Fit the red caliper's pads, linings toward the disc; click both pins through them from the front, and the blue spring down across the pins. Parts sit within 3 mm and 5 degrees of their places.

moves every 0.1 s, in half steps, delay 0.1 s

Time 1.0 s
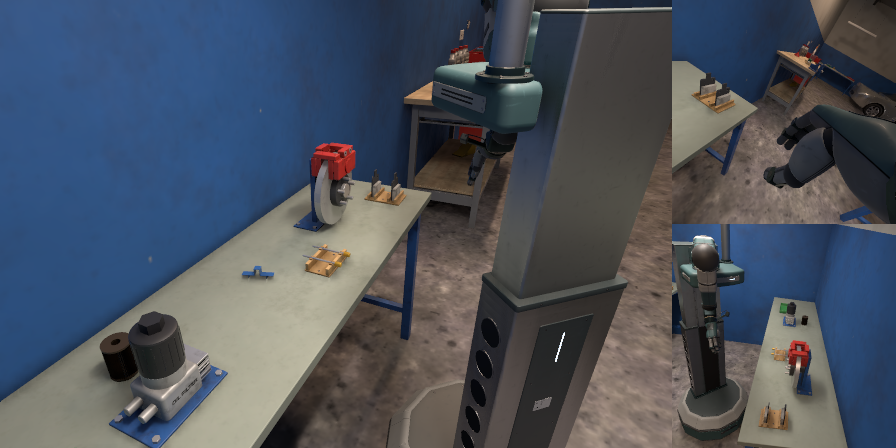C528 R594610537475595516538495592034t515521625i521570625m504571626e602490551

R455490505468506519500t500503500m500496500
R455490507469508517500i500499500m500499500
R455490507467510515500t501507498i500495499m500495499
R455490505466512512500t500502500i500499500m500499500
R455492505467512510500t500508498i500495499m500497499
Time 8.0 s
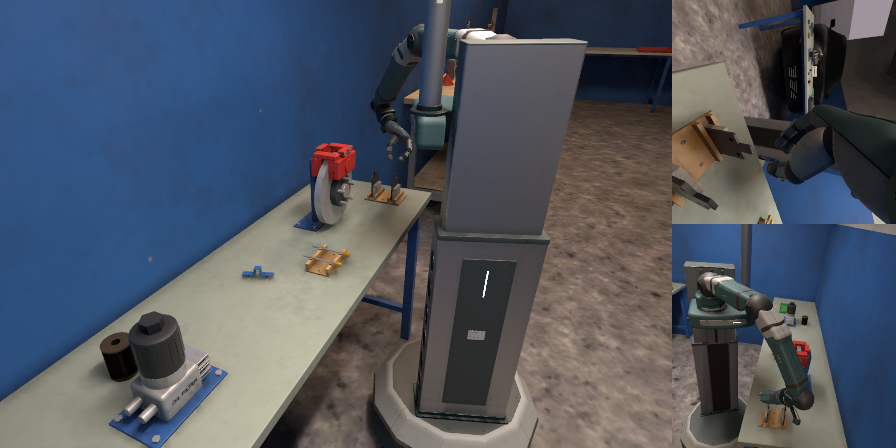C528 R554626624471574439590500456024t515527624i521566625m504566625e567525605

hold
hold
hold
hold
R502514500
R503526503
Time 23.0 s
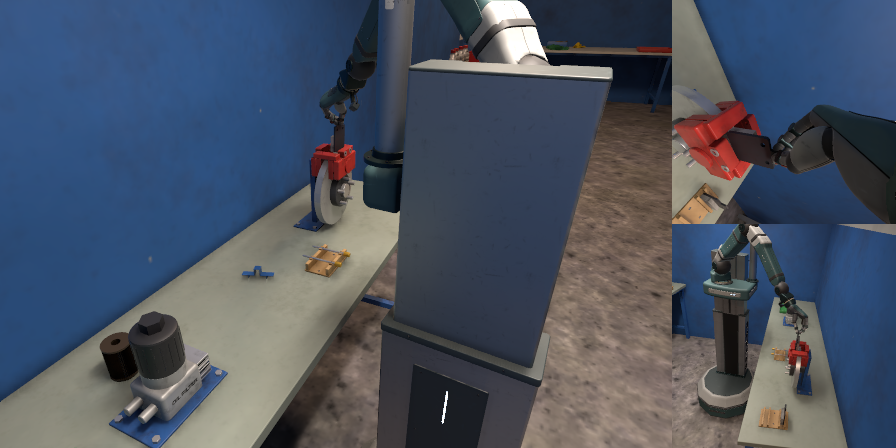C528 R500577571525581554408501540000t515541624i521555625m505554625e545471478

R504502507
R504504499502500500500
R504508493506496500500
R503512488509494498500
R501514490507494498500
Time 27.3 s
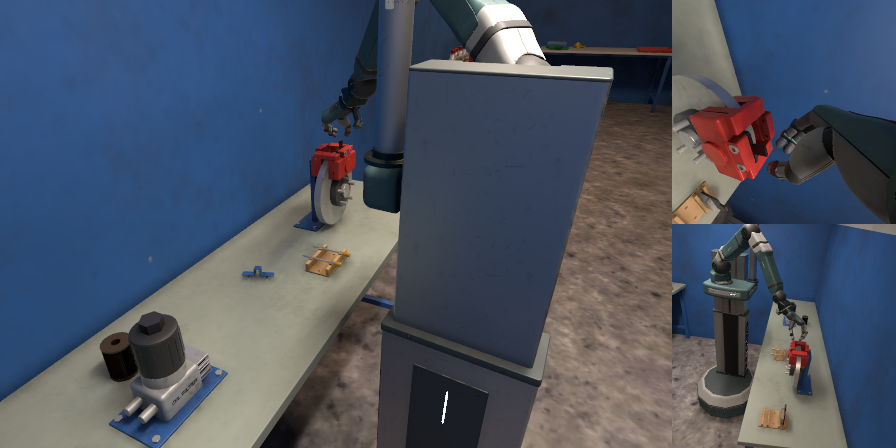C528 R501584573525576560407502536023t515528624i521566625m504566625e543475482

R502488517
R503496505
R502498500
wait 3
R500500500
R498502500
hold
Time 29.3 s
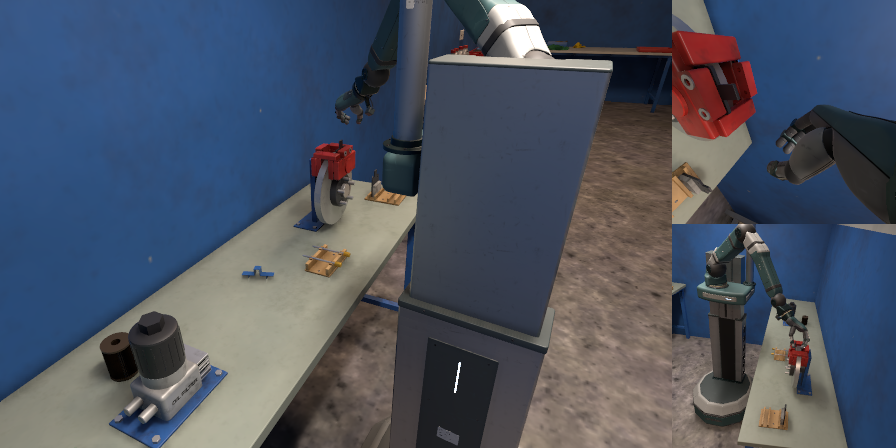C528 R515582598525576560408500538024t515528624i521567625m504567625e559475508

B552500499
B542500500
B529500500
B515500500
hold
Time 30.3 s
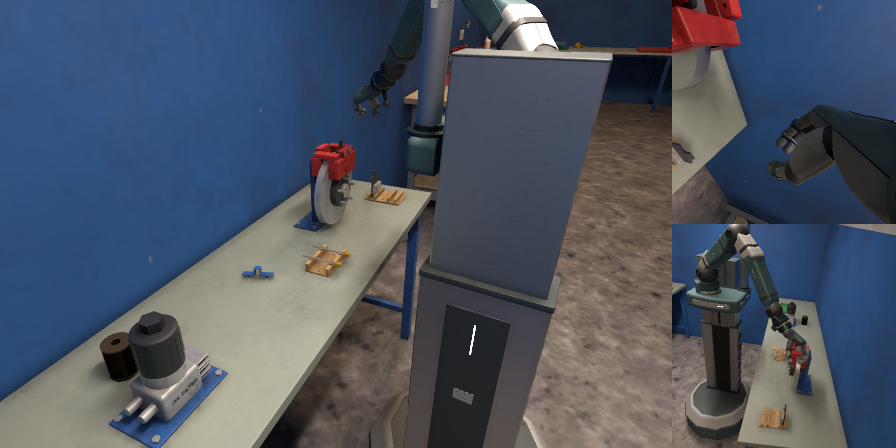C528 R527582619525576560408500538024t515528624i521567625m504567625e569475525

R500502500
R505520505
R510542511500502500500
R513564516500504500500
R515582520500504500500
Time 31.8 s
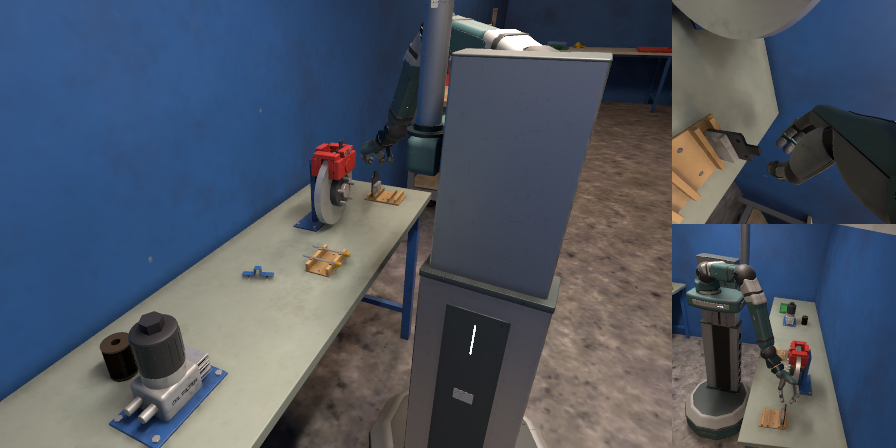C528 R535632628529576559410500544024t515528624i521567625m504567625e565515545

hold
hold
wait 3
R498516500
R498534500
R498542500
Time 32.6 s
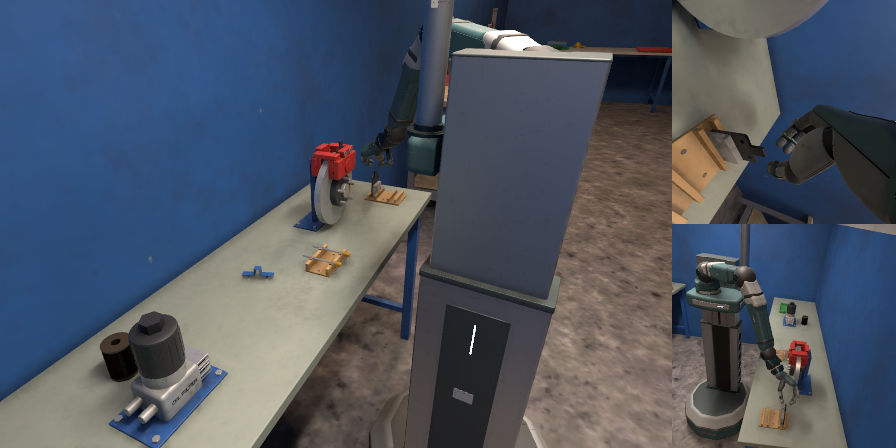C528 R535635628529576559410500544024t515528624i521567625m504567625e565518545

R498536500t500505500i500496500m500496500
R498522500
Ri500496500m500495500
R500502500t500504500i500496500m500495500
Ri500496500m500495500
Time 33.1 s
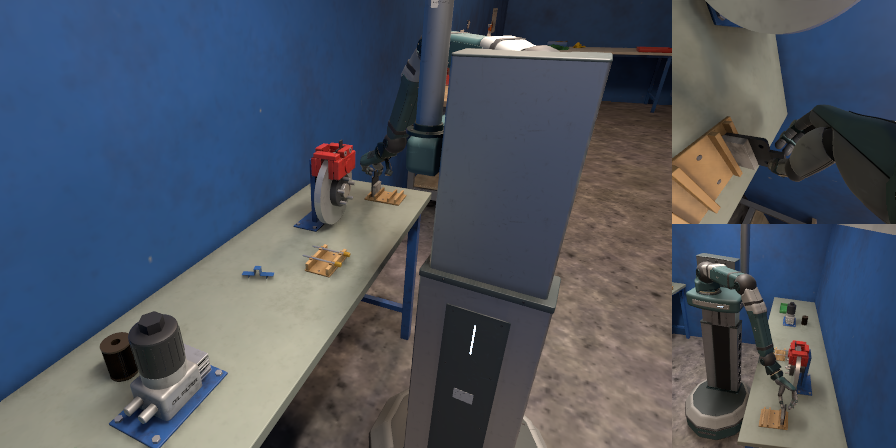C528 R534641628529576559410500544014t515533624i521562625m504562625e565523546

Rt500504500i500496500m500495500
Rt500504500i500496500m500495500
Rt500504500i500496500m500495500
Rt500504500i500495500m500495500
Rt500499500i500495500m500500499
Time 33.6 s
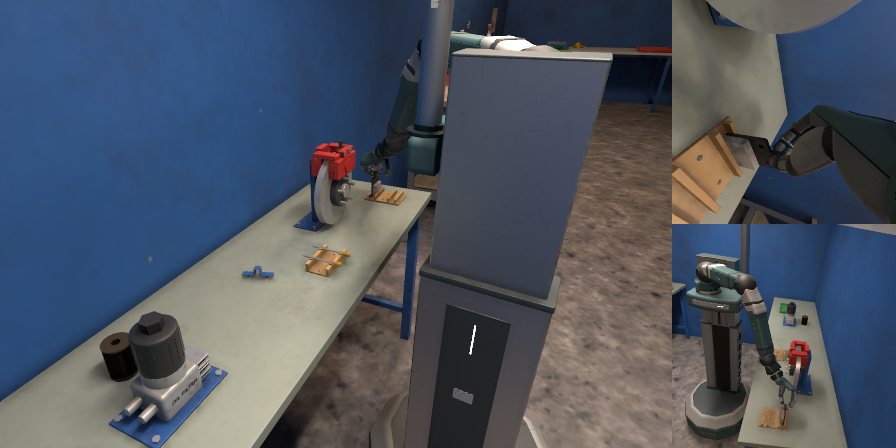C528 R534641628529576559410500544003t515537625i521556625m504555626e565523546

Ri500495500
Rt502518493i499490496m501493497
Rt504536482i498480489m501487494
Rt507546471i498472482m501484492
Rt506544472
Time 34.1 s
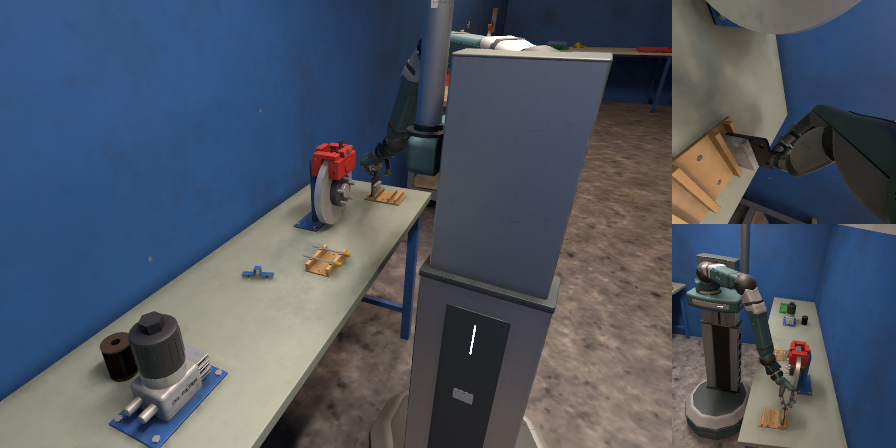C528 R534641628529576559410500544000t516539624i522553625m505553625e565523546

R500496498t506543473m501484491
R500476500
R501450502
R505424505
R512410511502500499500
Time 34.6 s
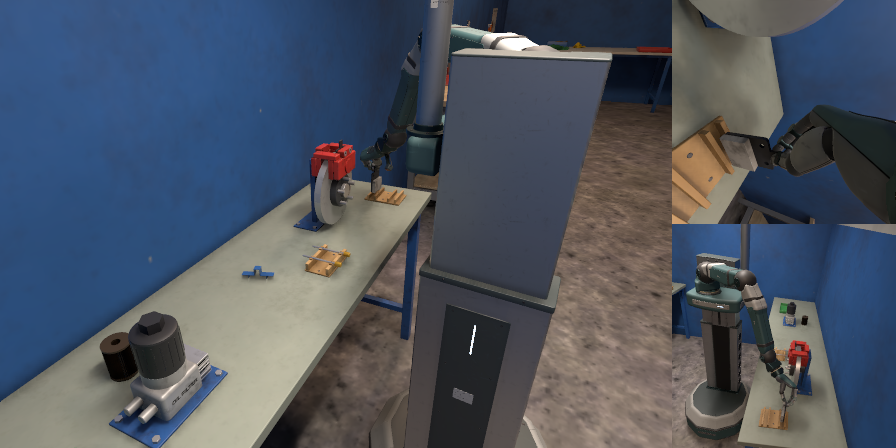C528 R535632629529576559410500544000t516540624i521553625m503552625e565515545

R516400518503500497500
R519396523503502497500
R522396526
R524398527502502499500
R524398529505502497500
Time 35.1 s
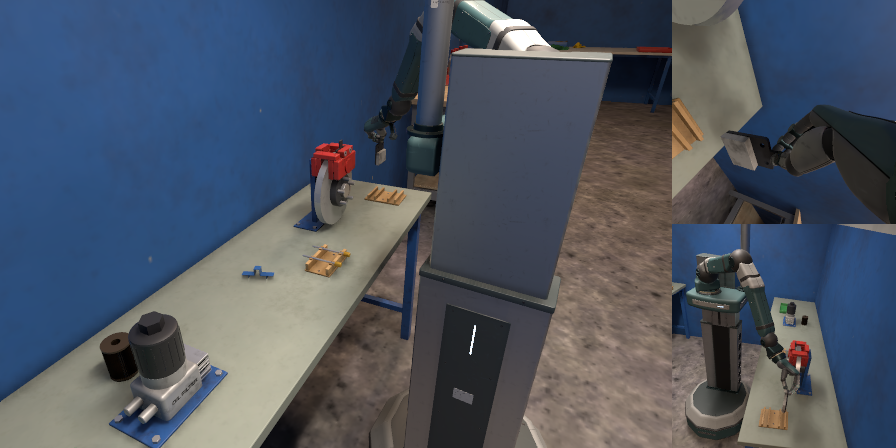C528 R539605635531573561411500545000t516540624i521553625m503552625e570496540

R525398531505502497500
R527398532503502497500
R527400532503502497500
R525404531503502497500
R524410529502504499500
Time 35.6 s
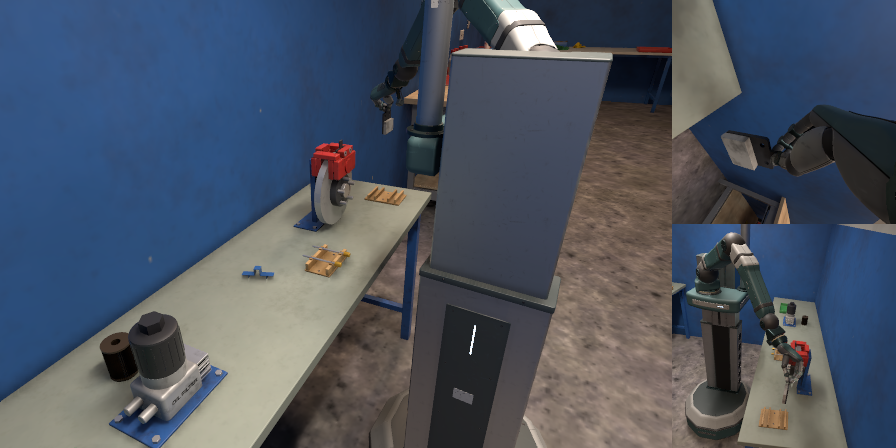C528 R546578643534570562412502547000t516540624i521553625m503552625e576483534

R519428523
R515450516502502499500
R510472509
hold
hold
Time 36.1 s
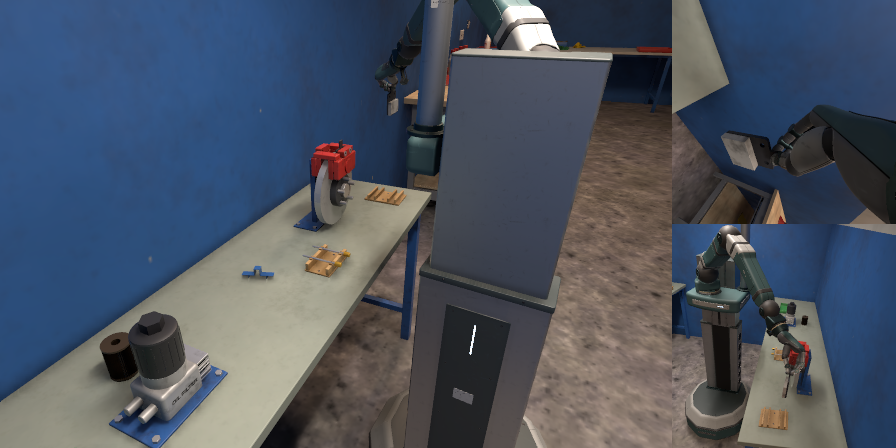C528 R549566647536569563412502548000t516540624i521553625m503552625e578479532

R500500500
R498500500 B499500500
B494500505
B483500515
Rt506542473m502483490 B471499527
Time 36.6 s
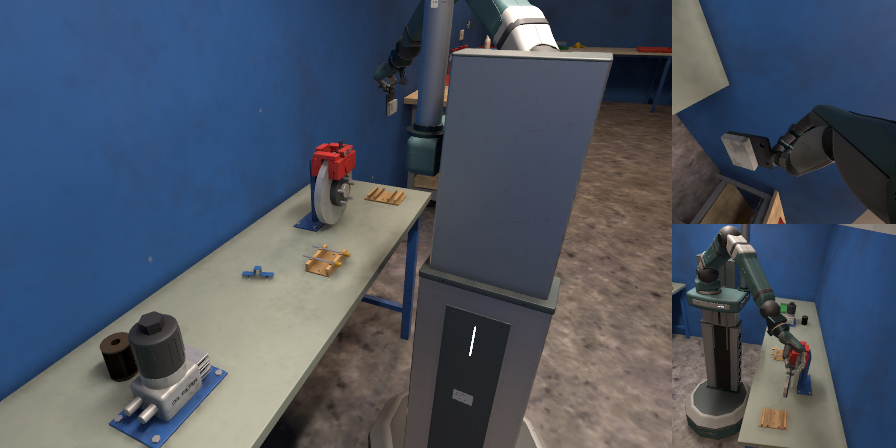C528 R544567645535570563412501547000t516540624i521553625m503552625e575479529

R494494492 B460499537
B451498545
B443497551
R501496496 B438497556
B436497557
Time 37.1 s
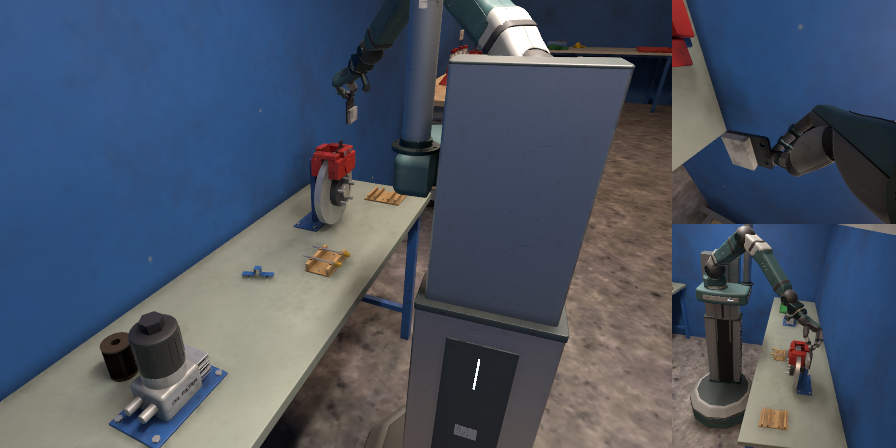C528 R499567608523569568405502531000t516540624i521553625m504552625e550479501

R501496496 B436496558
R502498499500500500500 B438497556
B443497550
Rt505542474 B450498545
B458498537
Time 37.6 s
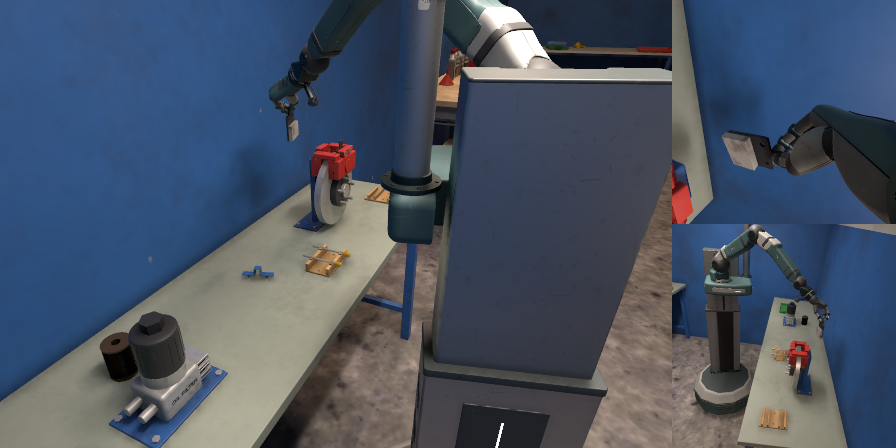C528 R456566557509569572401502511000t516540624i521553625m504552625e528479462

R503500505 B468499528
R503500503 B480499518
R505500505
hold
hold
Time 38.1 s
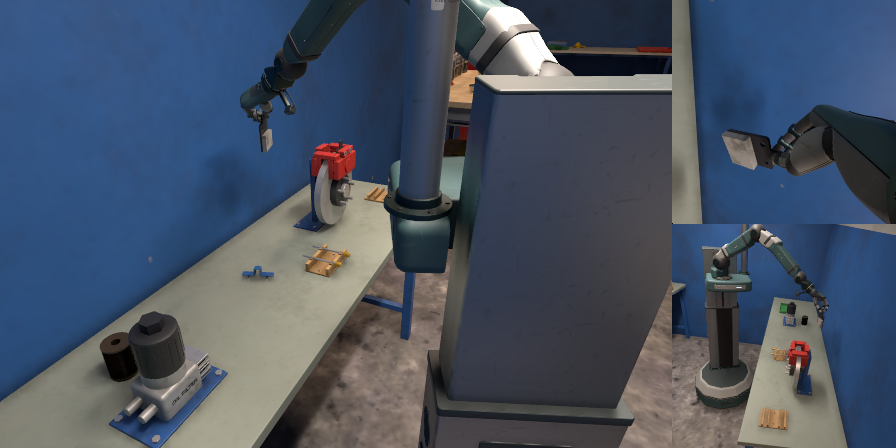C528 R447567541505569572400502505000t516540624i521553625m504552625e524479451

hold
R499496496
hold
hold
R517496513500502500500
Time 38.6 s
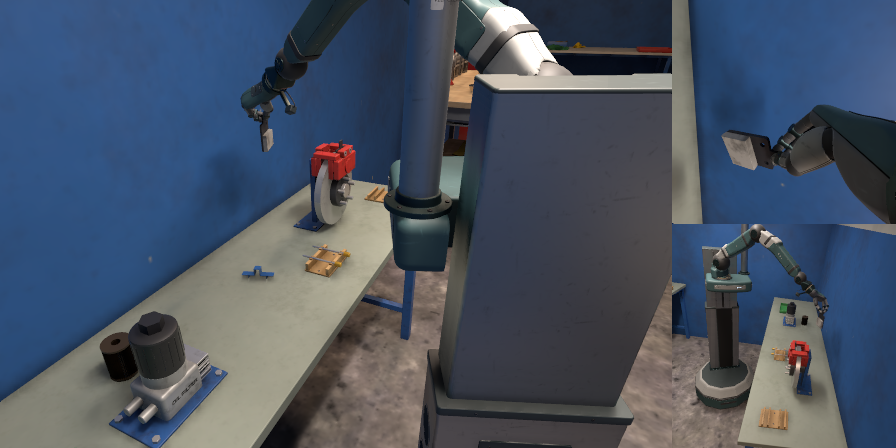C528 R446567542505569572400502505000t516540624i521553625m504552625e524479451

R535492523500506500500
R554488538500510500500
R568488550500512500500t504541475m502483489
R574488558500514500500
R578490559500514498500
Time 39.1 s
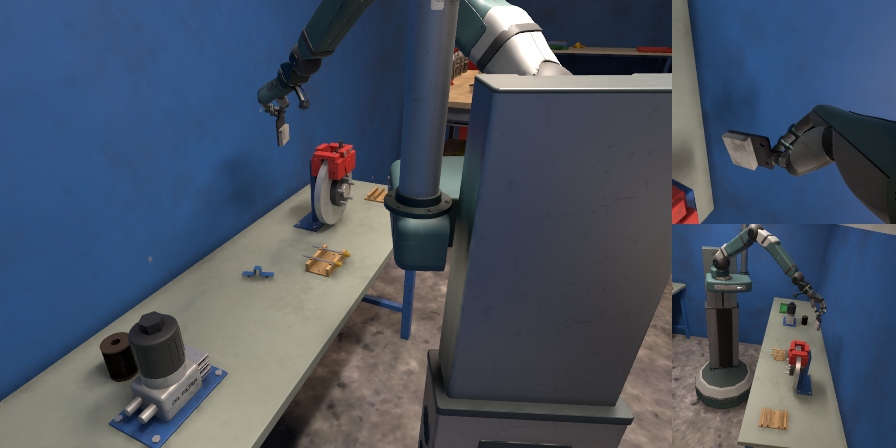C528 R461565552512569571401502515000t516540624i521553625m503552624e529478454

R579492561500514498500
R579494561500516500500
R580500559500516500500
R578506557500514498500
R571520553500512498500
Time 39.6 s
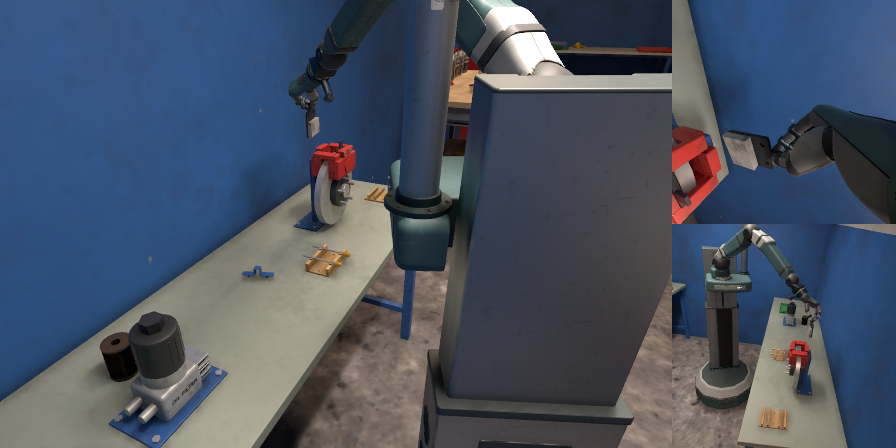C528 R482564568522569569404503528000t516540624i521553625m503552624e536479460

R559532544500510500500
R535536525500506500500
R515534508
R504520501
hold
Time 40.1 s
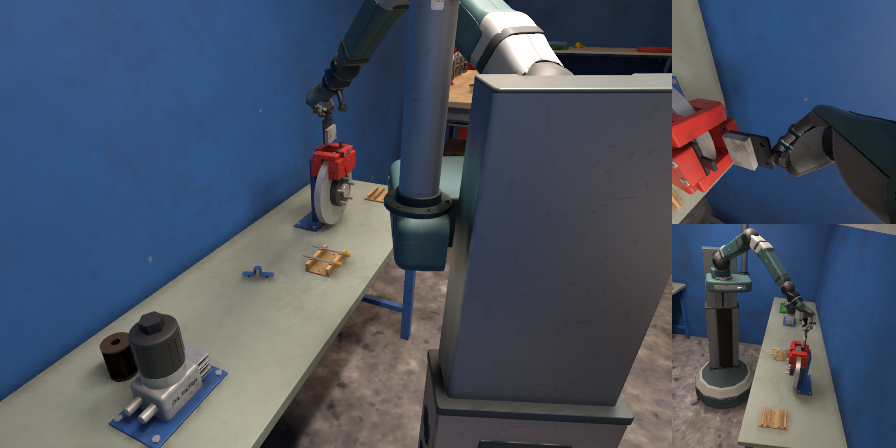C528 R490573574526569567406503533000t516540624i521553625m503552624e538485466

hold
hold
hold
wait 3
Rt503541475m502482489
R502498499
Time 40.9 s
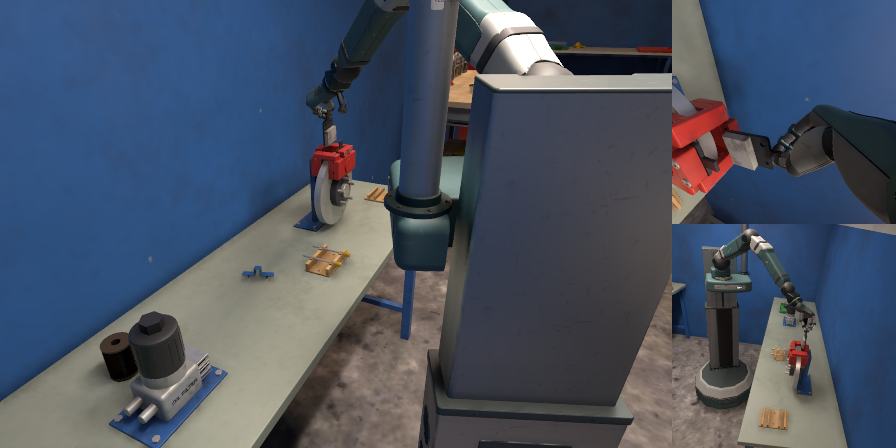C528 R490573574526569567406503533000t516540624i521553625m503552624e538485466

hold
hold
R502496500500500500500
hold
hold
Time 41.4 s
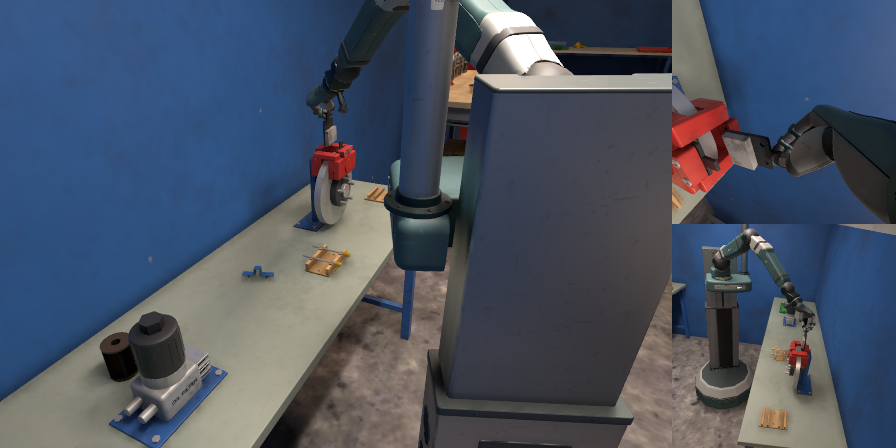C528 R491573574526569567406503533000t516540624i521553625m504552624e538485466

R498500501500498498500
R496502501
R498506501500498498500
R500512500
R502514499
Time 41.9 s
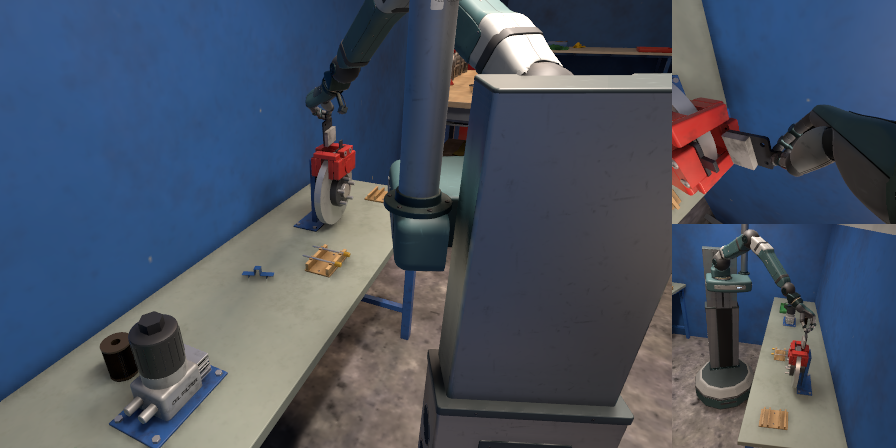C528 R490574575526569568405504532000t516540624i521553625m504552624e537486466

R500514498
R500508500
R500504498
R498502491
R495500486500498500500
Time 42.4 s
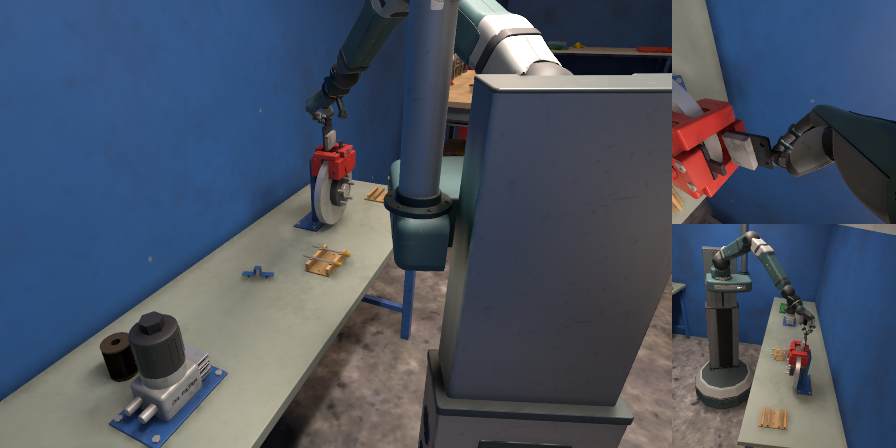C528 R490577574526569568405504531000t516540624i521553625m504552624e537487467

R496500491498498500500
R498502500496500499500
R499508506494502500500
R499510510493504502500
R500512508495504503500
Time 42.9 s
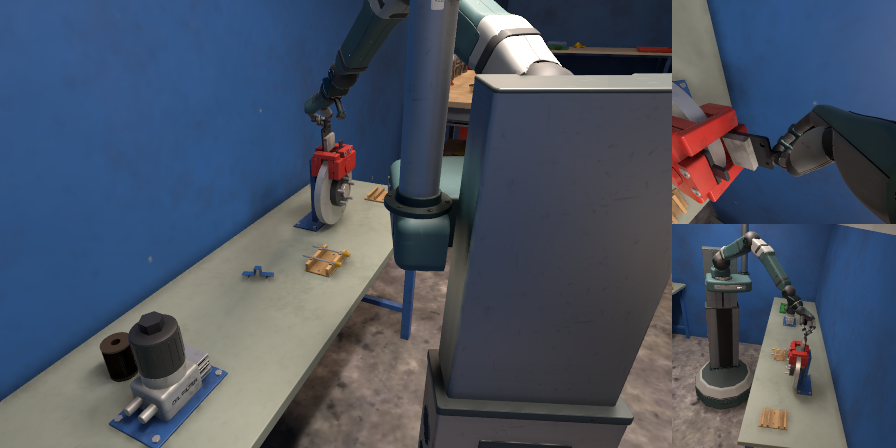C528 R489579574526571565406505532000t515540624i521553625m504552624e536489468

R501512504497504503500
R500508502500504506500
R500504500504504509500t503541476m501481488
R500502500
R502504500501502502500
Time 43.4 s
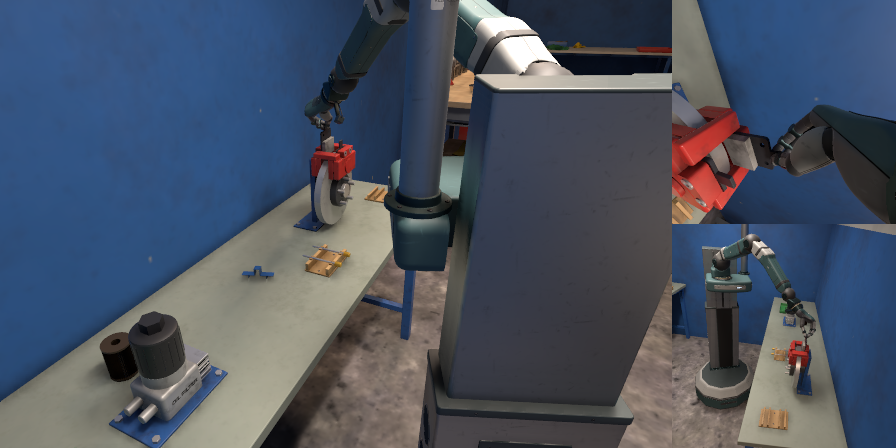C528 R489582575525572564407501536000t515539624i521553625m504552624e536491469

R502508500500502502500
R502510500
hold
hold
hold
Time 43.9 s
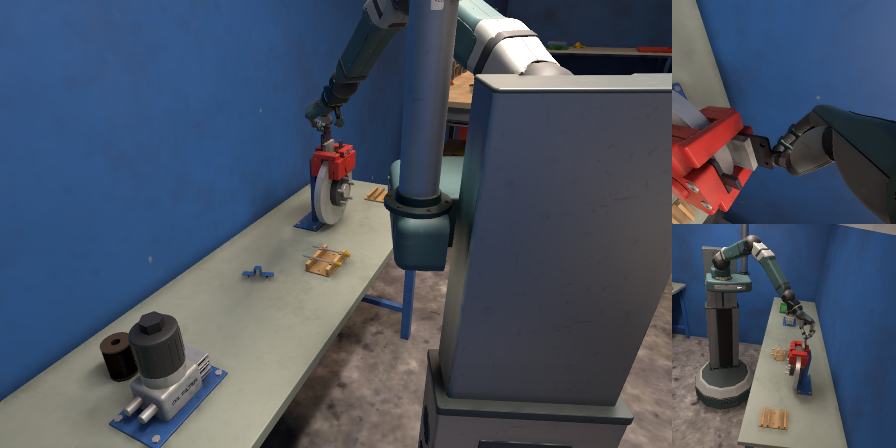C528 R489584575525573564407500537000t515539624i521553625m505552624e536492469

R500512502498500500500
R500526502496500499500
R501536502
R501536502498500500500
R501532502496500499500
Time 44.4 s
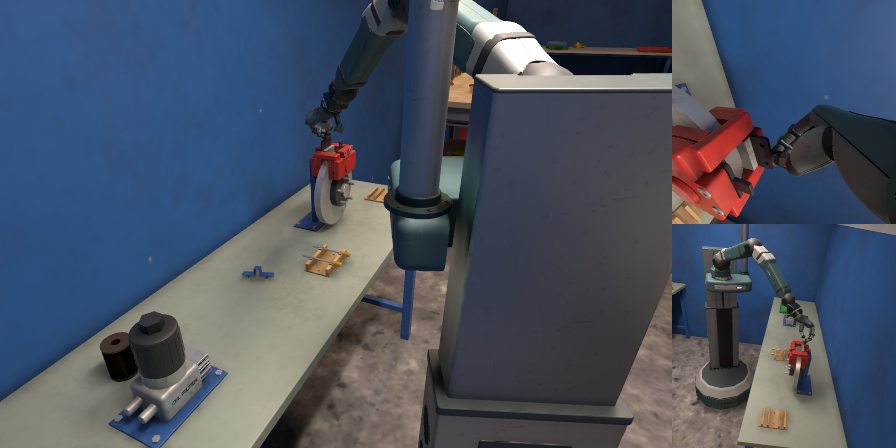C528 R489591576526574562407502537000t515539624i521553625m505552624e535497471

R500524502
R500514500
hold
hold
hold
R500500500t500523490i499485493m500490494
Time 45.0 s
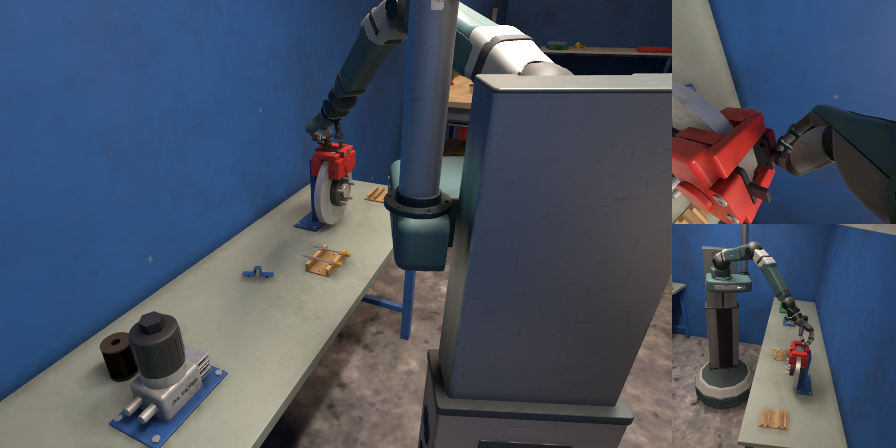C528 R489595576526575561407502537000t515539624i521553625m504552624e534499472

Rt499500500i500499500m500499500
Rt500498500i500502500m500502500
Rt500497500i500504500m501504500
R502500500t500492500i500510500m500511500
Rt500491500i500510500m500511500
Rt500495500i500506500m500507500
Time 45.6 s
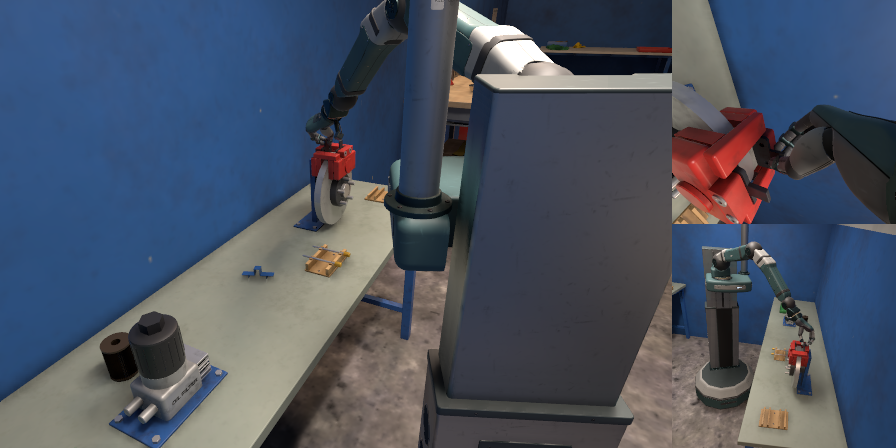C528 R489594576526575561407502537017t515531624i521562625m504562625e534500473

hold
R500492500
R500478500i501500500
R500460498
R502448499m500500501
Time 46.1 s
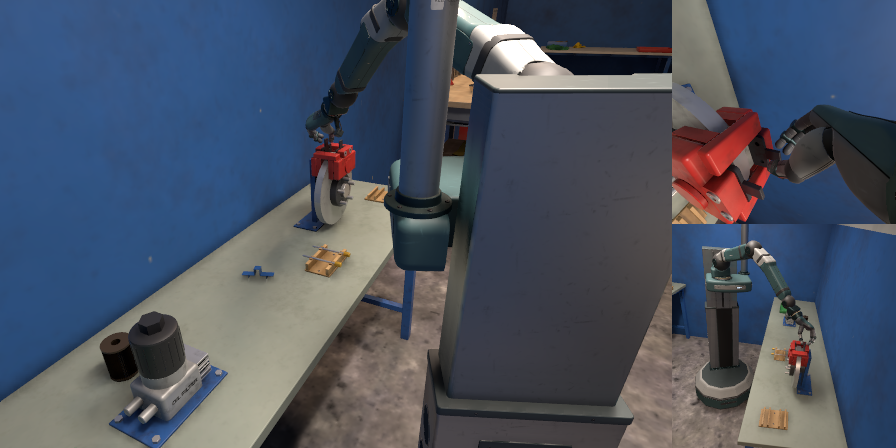C528 R489590576526575561407502537020t515529624i521564625m504564625e535497471

R502450500
R502458500
R500474500
R500490500
hold
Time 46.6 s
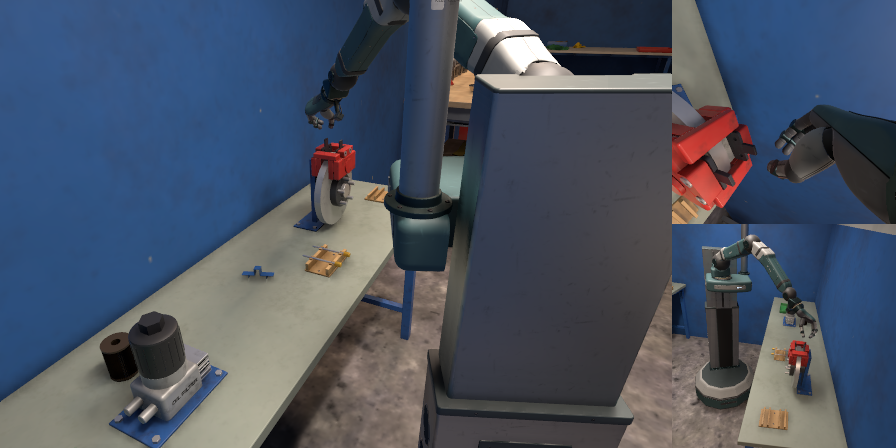C528 R489581576526575561407502537020t515529624i521564625m504564626e536491469

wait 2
Rt499496501i499506502m500497497
Rt500483502i498520503m501485485
Rt500470501i496532500m501482469
Rt501466498i495533497m502485459
Rt500475497m501494470
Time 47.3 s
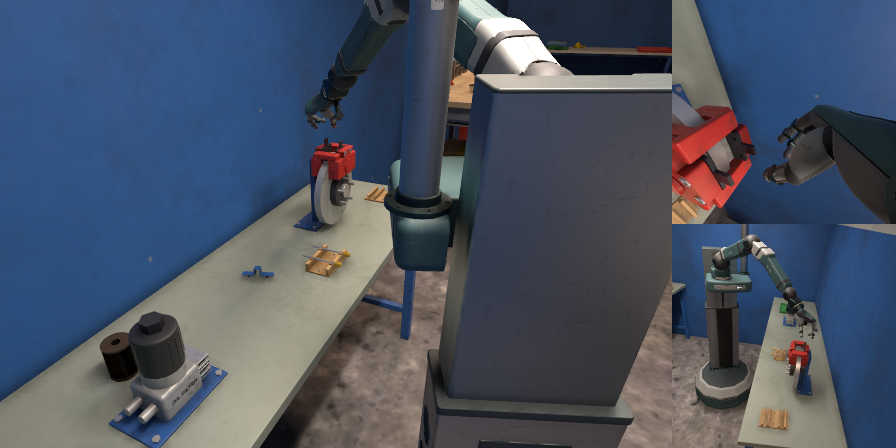C528 R489581576526575561407502537046t515507627i519590627m505546601e536491469

Ri498510497m501498485
Rm500499494
Rm500500495
Rt500499500
R505498497498502501500t500513501i499484502
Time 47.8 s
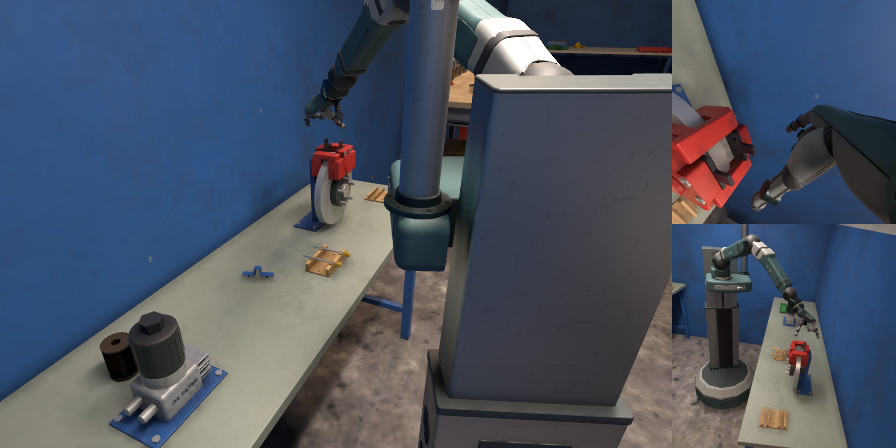C528 R489581576526575561407502537071t515488623i516605623m506543575e536491469

R518498486495508505500t500516501i499481502
R533498475491514510500t501512501i500484501
R544500464488520516500t500506500i500488500
R550500459485524519500i500488500
R552502457484526521500t500502498i500488500
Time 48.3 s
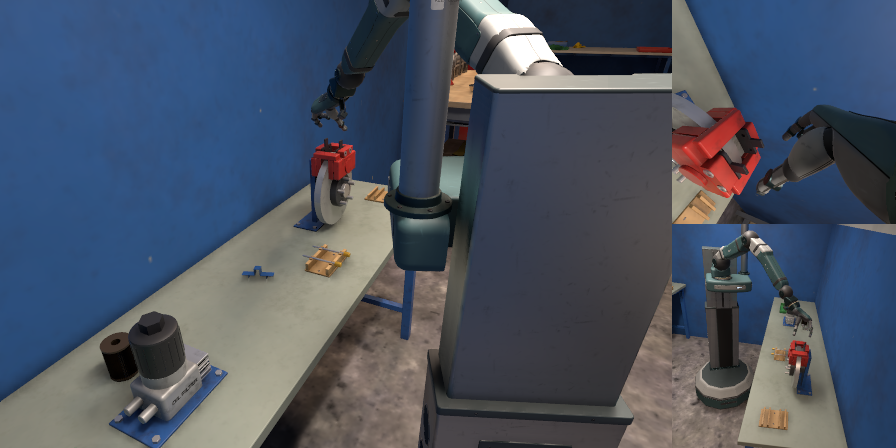C528 R496581569526581552412497548044t515504626i515582625m506543574e540484466

R550504459484528521500t500509500i500488500
R547508460484528521500t500512500i500494500
R545510460484528521500t500511500i500495500
R541512459483528520500t500510500
R537512460484528521500t500510500
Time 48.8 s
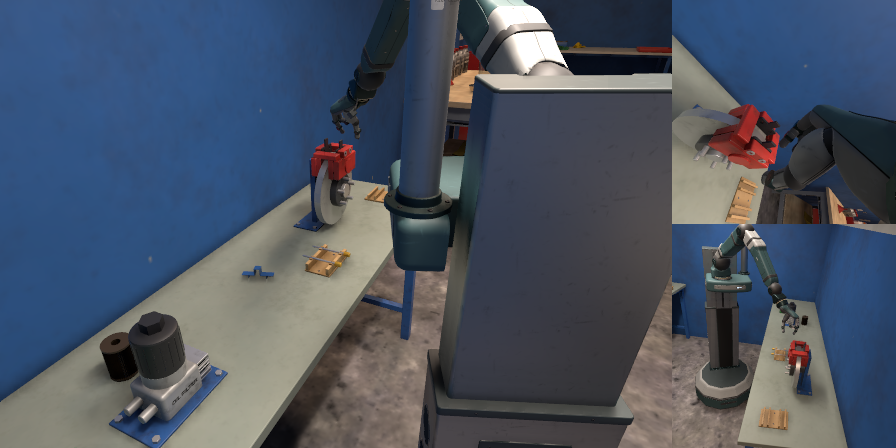C528 R509583557519592534429489570025t515516625i515570626m506543574e546476462

R535516459484528521500t500507499i501491498
R533522459485528519500t500502500i500499500
R529524460485528519500t500507499i500494499
R524528461487528519500t501518496i502486496m500500497
R520532460486528521500t500501500i500503500m500501500
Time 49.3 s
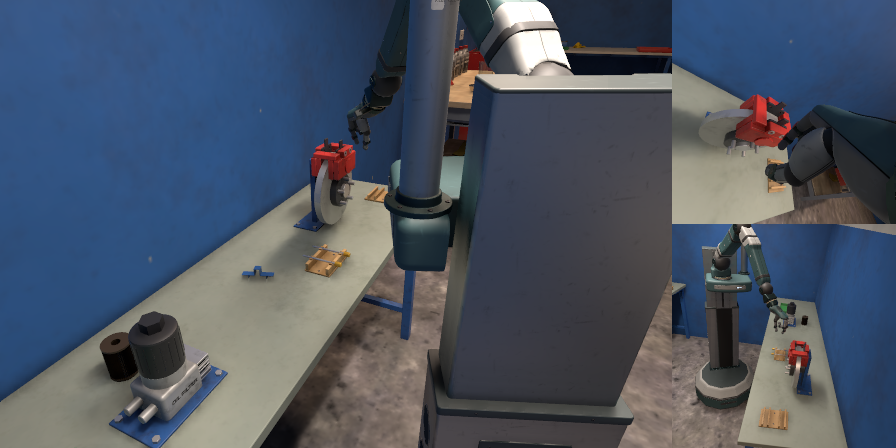C528 R516589545507598517452489587011t515527624i516563625m506543574e549472460

R514536460484528521500m500500501
R510540461484528521500i498511502m500500502
R507542465487526519500
R504546466487526519500
R500548467484528521500
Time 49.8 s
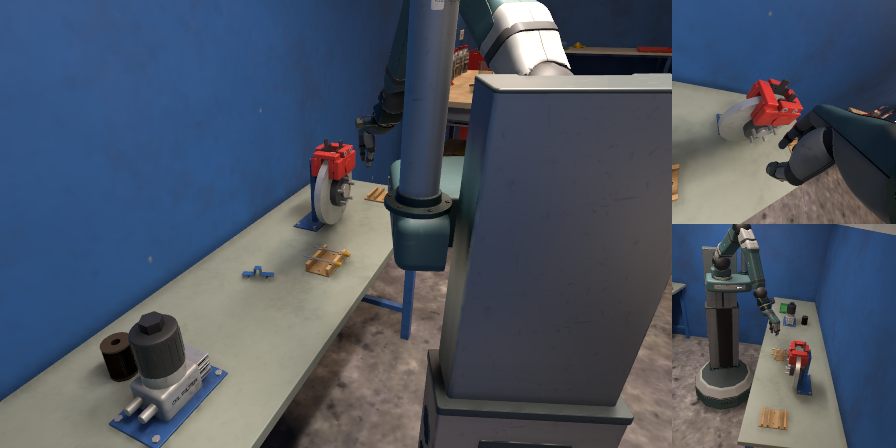C528 R519600534490599504478494597015t515526624i515568625m506543574e549475462

R496550468484528521500
R496552468484528521500
R495554470487528519500
R495556472487528519500
R493558471485528519500
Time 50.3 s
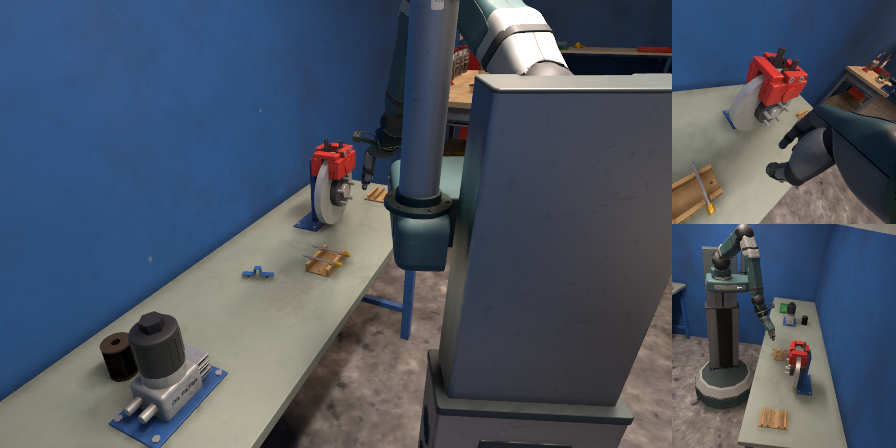C528 R517614525470595496505506600015t515525624i515568625m506543574e546483467

R491560471485528519500
R491562471485530519500
R491566471485530519500
R491570471485530517500
R491574471485528517500
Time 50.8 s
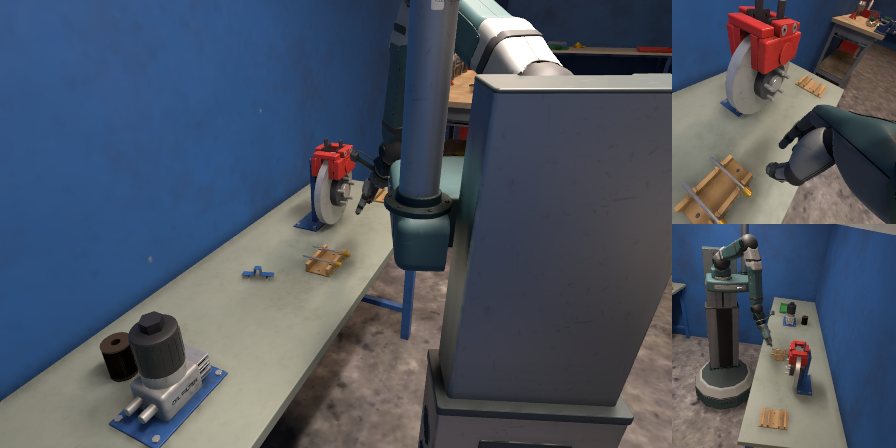C528 R514631517452588493530523593015t515525624i515568625m506543574e540496473

R489580468487528517500
R489576470488524514500
R491560477492514508500
R495540486497506505500
R500518494500502502500
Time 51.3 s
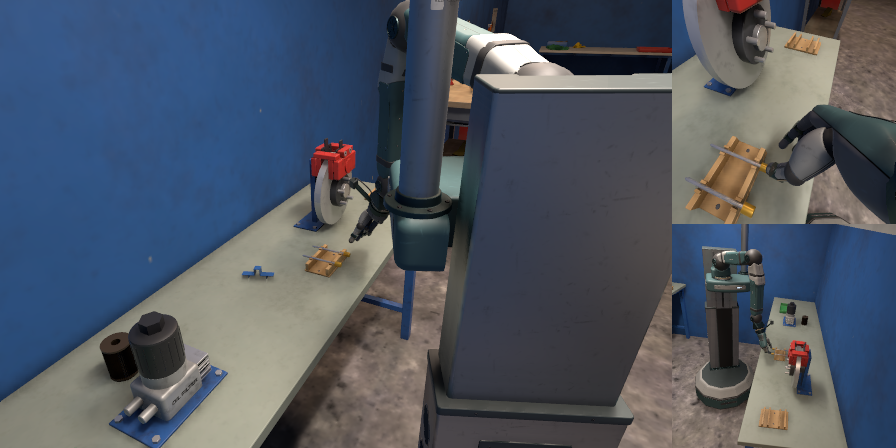C528 R510649510441581495544537582015t515525624i515568625m506543574e535511477

R500504498
hold
hold
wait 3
R485510500500498500500
R473524499500494500500
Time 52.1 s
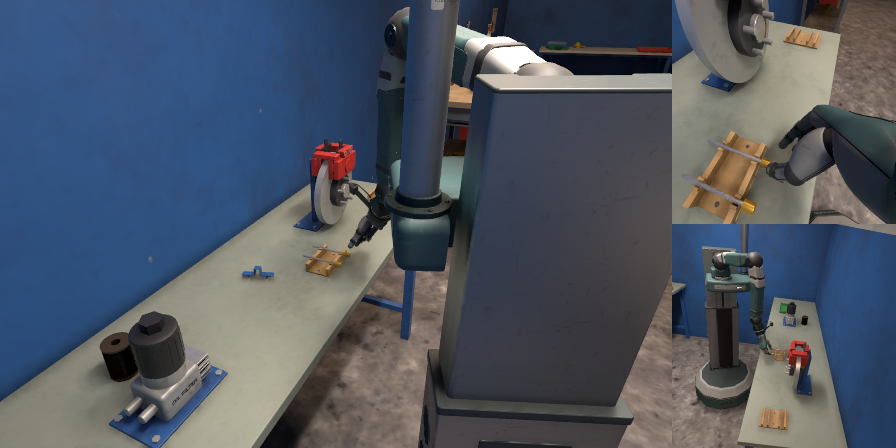C528 R509651510441580495543537582015t515525624i515568625m506543574e534513477

R477532494
R486532490500496500500t500505500i500496500
R494522492
R499510496t500505500i500496500
Rt500504500i500496500
